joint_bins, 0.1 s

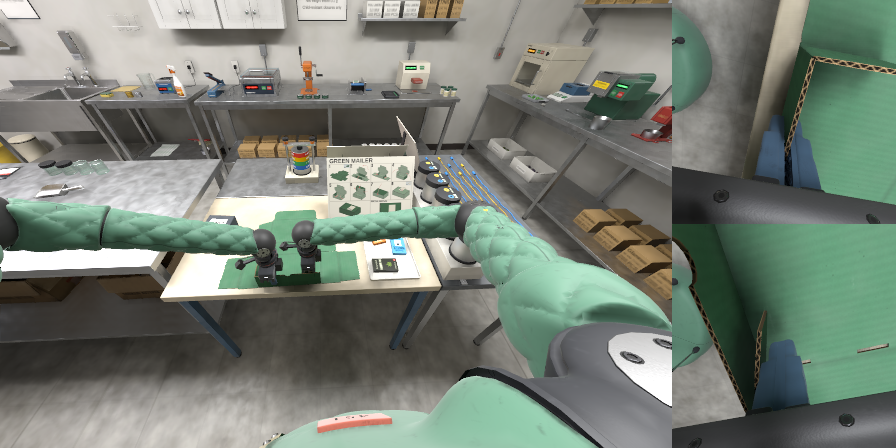R joints 62 36 -90 109 62 -82 -3, 644 -65 42, 0 0 -100, 98 -20 0, 0. L joints 88 31 -123 110 75 -59 -18, 641 72 43, 0 0 -100, 98 -20 0, 3. Torso joints 807. Base. Camera 143 -23 770, 69 -20 -69, -27 -96 0

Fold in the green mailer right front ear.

128 127 128 129 127 127 130 0 128 128 128 128 128 128 128 0 128 128 128 128
